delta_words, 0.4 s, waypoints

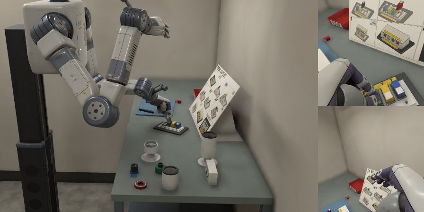R -35 206 1361, -19 63 75, 84 -29 45, 96, tips 15 -12 123, 21 106 124, 4 106 125, -13 107 122, -28 104 102. L 61 649 1594, 32 93 -18, -50 1 -87, 0, tips 16 -42 124, 17 -51 125, 7 -44 63, -10 -41 57, -22 -41 52. Base. Camera 700, 1 34 94, 100 -2 0

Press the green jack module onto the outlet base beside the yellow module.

R right 6 down 1 away 2 tipaway 0 L right 1 down 18 away 2 tipleft 1t502480491i505522490m500499500r500498499l500499500
